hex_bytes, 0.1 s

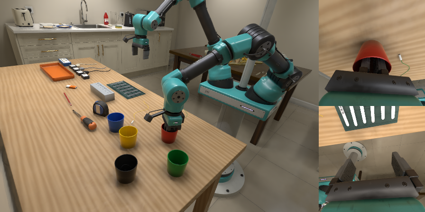R -96 281 1130, 0 100 0, -71 0 71, 94. L 82 457 588, 0 100 0, -22 0 98, 13. Camera 489, 4 49 87, 100 -9 0

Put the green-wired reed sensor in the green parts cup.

80080080080080080000080080077A800800800DD9
